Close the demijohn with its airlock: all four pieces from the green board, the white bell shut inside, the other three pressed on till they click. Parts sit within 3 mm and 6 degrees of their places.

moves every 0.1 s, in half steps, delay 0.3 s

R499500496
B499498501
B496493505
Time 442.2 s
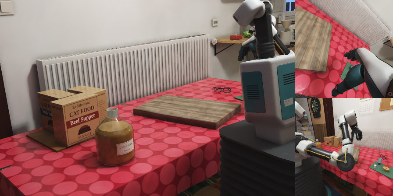C515 R633574696500600500444500583096t515488623i521606624m504606625r487607622l472604602e688592654

B492487509
B488480514
R507502497 B484473518
B481467522
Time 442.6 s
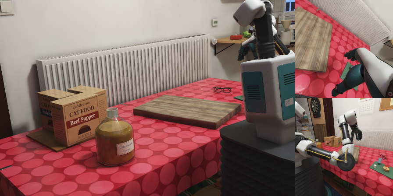C515 R633574696500600500443500582096t515488623i521606624m504606625r487607622l472604602e689592655

B479464525
B478461526
B477460527
B477460527
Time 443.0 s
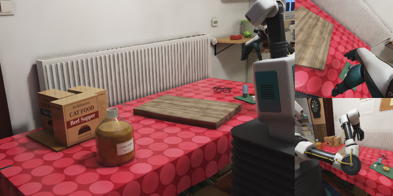C515 R639574698500600500439500579096t515488623i521606624m504606625r487607622l472604602e696591659

B478461527
B479463525
B481467523
B484472519
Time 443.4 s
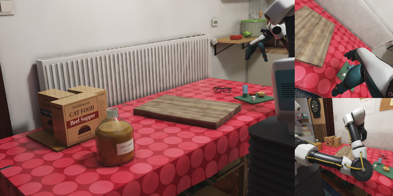C515 R646574701500600500433500575096t515488623i521606624m504606625r487607622l472604602e705592666

B487478515
B491485510
B495492505
hold
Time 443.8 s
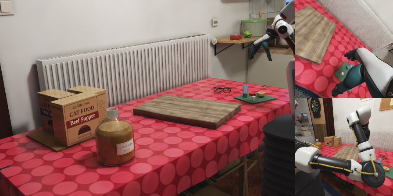C515 R652574703500600500429500570096t515488623i521606624m504606625r487607622l472604602e713592673

hold
hold
hold
hold
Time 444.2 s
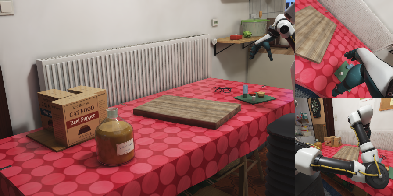C515 R653574704500600500428500569096t515488623i521606624m504606625r487607622l472604602e715592675

hold
Rr500498500
Ri501500500m501500500r500475500l501490505
R499500496i502500500m502500500r501445484l504460505
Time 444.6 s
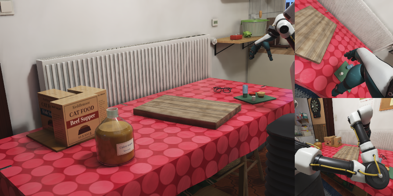C515 R653574704500600500428500569096t515488623i521606624m504606625r487607622l472604602e716592675

Rr502440459l507438484
Ri502500500r503460446l506447457
Rr501486460l503474455
Rr501498483l500497472
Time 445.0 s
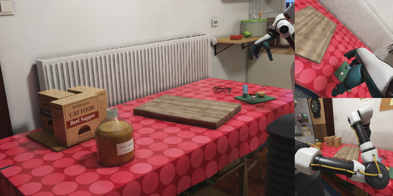C515 R653574704500600500428500569096t515488623i522605624m505606625r488566616l474579610e716592675

Rr500500495l500500493
R500504500t500506501i500491501m500493500l501500496
R502518514500506500500t500512501i500485501m500488500
R505534533500512500500t500513501i500486501m500488500
